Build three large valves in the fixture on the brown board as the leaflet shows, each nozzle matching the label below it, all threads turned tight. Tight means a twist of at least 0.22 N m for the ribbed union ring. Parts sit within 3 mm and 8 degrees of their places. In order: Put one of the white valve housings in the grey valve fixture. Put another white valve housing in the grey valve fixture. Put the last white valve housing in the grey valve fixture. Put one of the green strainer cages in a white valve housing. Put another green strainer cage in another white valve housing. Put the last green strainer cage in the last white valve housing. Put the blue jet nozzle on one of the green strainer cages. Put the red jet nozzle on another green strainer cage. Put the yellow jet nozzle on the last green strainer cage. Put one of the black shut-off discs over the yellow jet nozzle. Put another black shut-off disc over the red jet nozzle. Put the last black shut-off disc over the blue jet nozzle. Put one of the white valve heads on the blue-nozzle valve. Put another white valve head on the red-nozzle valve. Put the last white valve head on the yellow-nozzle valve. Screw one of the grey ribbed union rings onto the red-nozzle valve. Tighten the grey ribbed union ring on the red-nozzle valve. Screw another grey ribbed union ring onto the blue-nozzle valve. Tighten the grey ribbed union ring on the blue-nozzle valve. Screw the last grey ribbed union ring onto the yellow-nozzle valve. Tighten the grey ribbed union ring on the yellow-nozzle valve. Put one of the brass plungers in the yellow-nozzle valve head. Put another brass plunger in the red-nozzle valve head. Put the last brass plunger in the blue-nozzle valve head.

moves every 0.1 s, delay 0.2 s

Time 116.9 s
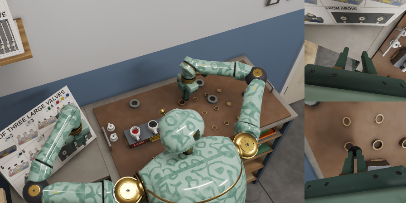C551 R543817514500600501553500415009e612756493 L425806438500600500581500558034e402772372

R460493467
R460493467
R460494467
R460495467
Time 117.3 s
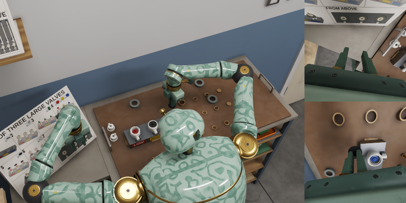C551 R526814500500600501553500415009e597754495 L425806438500600500581500558034e402772372

R460495467
R460496467499500501500
R460498466
R460500467
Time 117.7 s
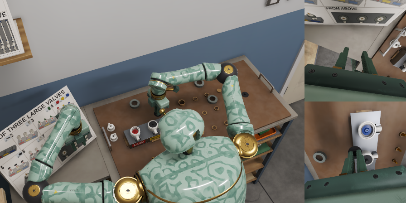C551 R508812486500600501553500415009e579752494 L425806438500600500581500558034e402772372

R464502471
R470504475
R479506483
R486506490
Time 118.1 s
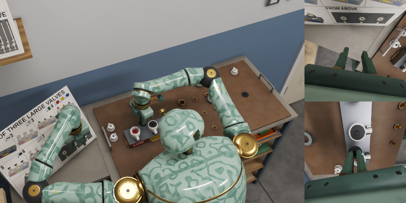C551 R491812472500600500553500415009e561752488 L425806438500600500581500558034e402772372

R494504495
hold
hold
hold
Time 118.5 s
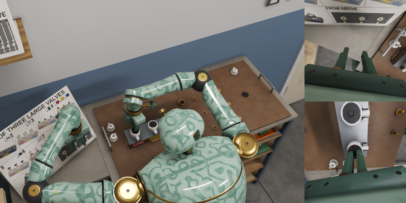C551 R484814467500600500553500415009e554754485 L425806438500600500581500558034e402772372

hold
hold
R499502501498500499500
R499504501496500499500
R499505501
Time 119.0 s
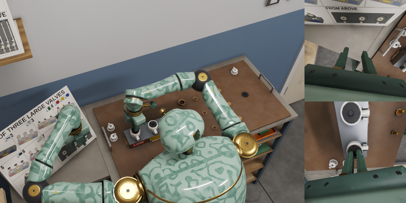C551 R484814467500600500553500415009e554754486 L425806438500600500581500558034e402772372

R500505500
R501504499
R501503499
R500502500
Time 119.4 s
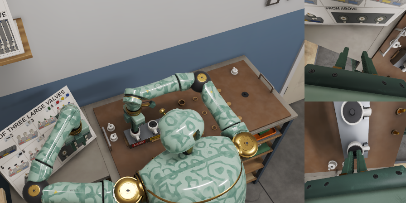C551 R484816467501600496553497415009e553756486 L425806438500600500581500558034e402772372

R500502500
hold
hold
R500500500499500500510
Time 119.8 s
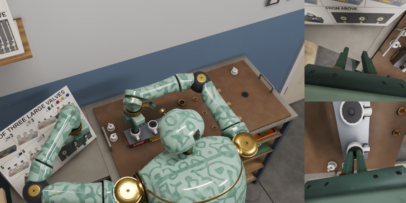C551 R484818467501600497553497415009e553757486 L425806438500600500581500558034e402772372

hold
hold
R501500499
hold
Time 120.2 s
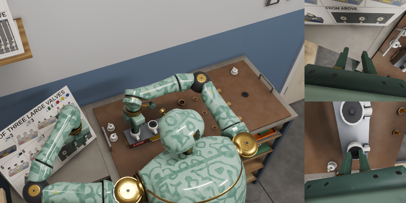C551 R484818467501600496553496415019e553757486 L425806438500600500581500558034e402772372

hold
hold
R501489500
R504481501501500500500
R519485509
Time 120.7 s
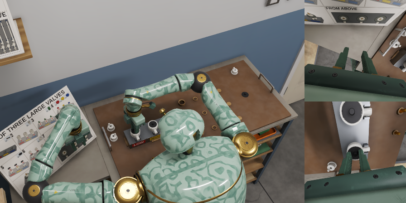C551 R484818467501600496553496415019e553757487 L425806438500600500581500558034e402772372

R535495517500499500508
R544500522500500500500
R547501523
R548502523
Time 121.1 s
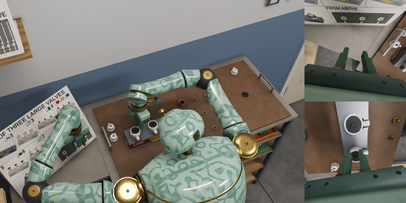C551 R491813471500600497553497415021e562754489 L425806438500600500581500558034e402772372

R548502523
R549503524501500499500
R549503524
R548503523
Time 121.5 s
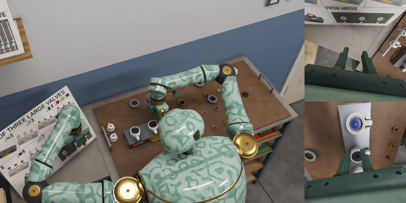C551 R512813481500600497553497415027e583754495 L425806438500600500581500558034e402772372

R548503523
R549503524
R549503524501500499500
R548503523
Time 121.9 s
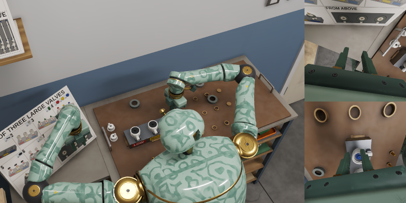C551 R532815491500600497553498415027e605755495 L425806438500600500581500558034e402772372

R548503523
R549504524
R549504524501501499500
R548504524e534506480
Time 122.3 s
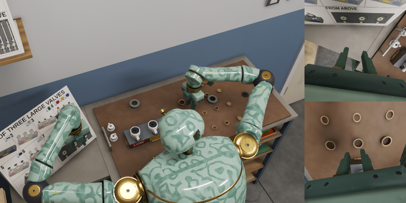C551 R553816501500600498553498415027e624758489 L425806438500600500581500558034e402772372

R548504524
R548504523
R549505524501500499500
R548505524
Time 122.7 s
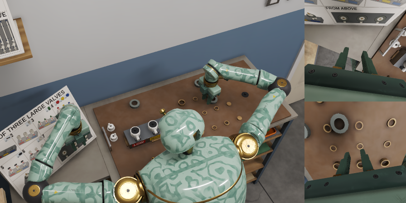C551 R574818511500600498552499415027e639762481 L425806438500600500581500558034e402772372

R549505524
R548505523
R549505523
R548506523501500499500
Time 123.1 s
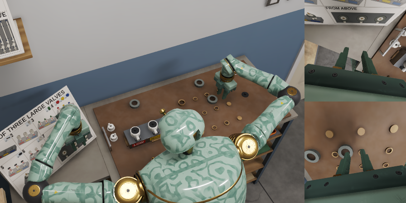C551 R594820521499600499552499415027e648768474 L425806438500600500581500558034e402772372

R548507524
R544508521
R537507518501501499500
R527506513
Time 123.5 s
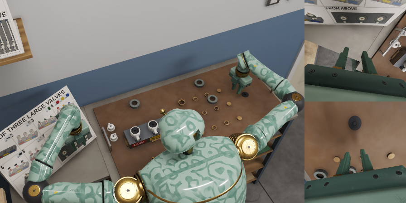C551 R615823531499600499552500415027e653771470 L425806438500600500581500558034e402772372

R518505508
R509503504
hold
hold
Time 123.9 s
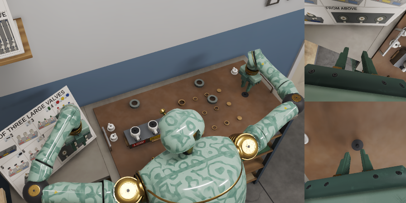C551 R627826537499600500552500414027e653773469 L425806438500600500581500558034e402772372

hold
R502503496
R503507493
R502510495
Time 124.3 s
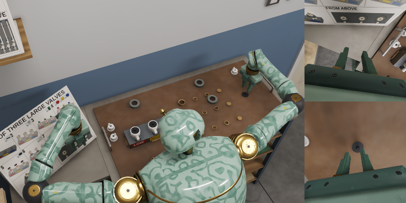C551 R627826537500600500552500414027e653773469 L425806438500600500581500558034e402772372

R501512498
R500512500
R500512500
R500508500501500500500
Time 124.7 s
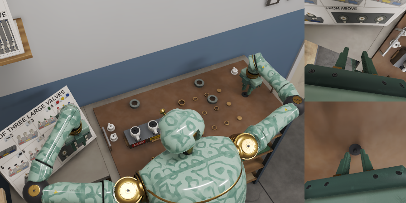C551 R628831535500600500552500414027e654775468 L425806438500600500581500558034e402772372

R500505499
hold
hold
hold
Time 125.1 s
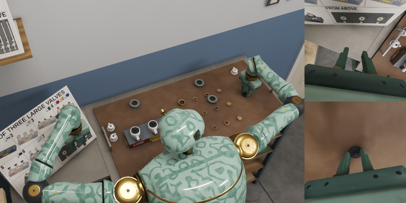C551 R628835535500600501552500414027e654776468 L425806438500600500581500558034e402772372

R501500500500500500473
hold
hold
R500500499
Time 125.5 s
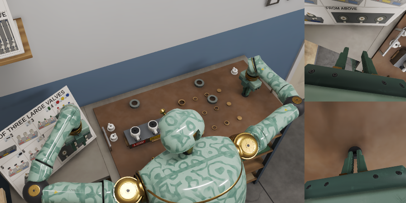C551 R628835535500600501552500414009e654776468 L425806438500600500581500558034e402772372

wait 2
R500491499
R500481499
R500470500
R500464500
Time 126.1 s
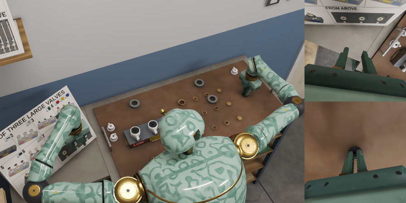C551 R628833535500600500552500414009e655775468 L425806438500600500581500558034e402772372

R500463500
R500466499
R500474499
R500484499
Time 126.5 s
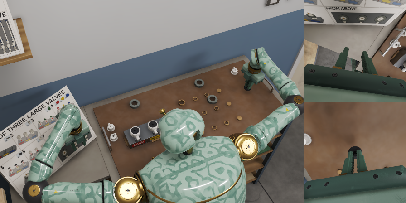C551 R628819535500600501552501414009e654773468 L425806438500600500581500558034e402772372

R500492500
hold
R501499500
hold
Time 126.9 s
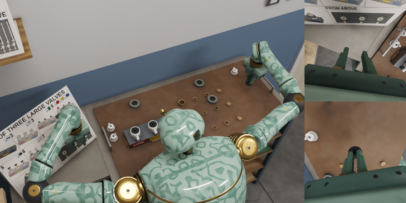C551 R628811535500600501552500414009e653770469 L425806438500600500581500558034e402772372

B500499500
B500492500
B499480500
B499467500
B499458500
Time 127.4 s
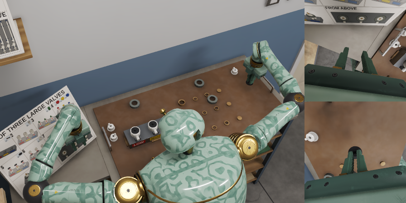C551 R629811536500600501552500414009e654770469 L426806438500600500581500558034e404772372

B499454501
B499456501
B499463500
B499474500
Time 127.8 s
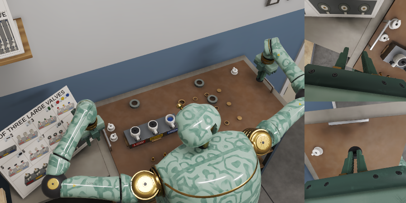C551 R645811542500600501552500414009e670770476 L442806445500600500581500558034e419772378

B500488500
hold
hold
hold
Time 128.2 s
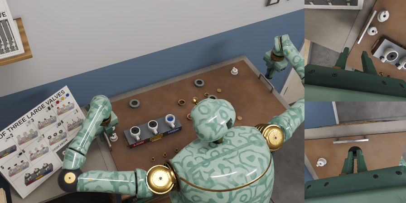C551 R656812547500600500552500415009e680770480 L453806449499600500581501558034e430772383

hold
R491499495
R480498490
R469498484
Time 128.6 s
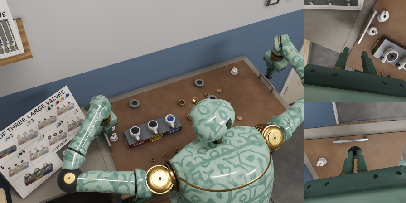C551 R656811547500600501552500414009e681770480 L453806449500600500581500558034e430772383

R461499480
R456499478
R452499476
R451500476
